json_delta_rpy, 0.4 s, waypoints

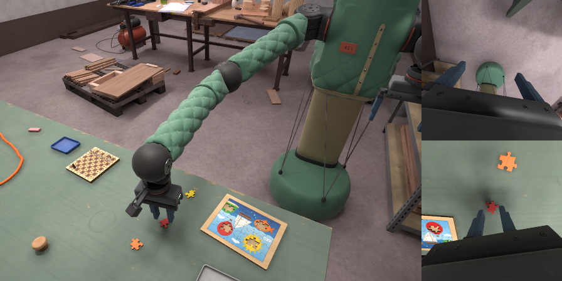R 1083 -383 36, 0 0 -100, 20 -98 0, 33. L 630 123 235, 0 0 -100, 0 -100 0, 110. Camera 1383 -83 637, -69 -35 -63, -45 89 0

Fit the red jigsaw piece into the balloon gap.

{"right": {"position": {"x": 1.7, "y": -2.1, "z": -9.7}, "rotation": {"roll": -0.2, "pitch": -0.2, "yaw": -0.6}}, "left": {"position": {"x": -0.1, "y": 0.3, "z": 0.1}, "rotation": {"roll": 0.0, "pitch": -0.1, "yaw": 0.0}}}
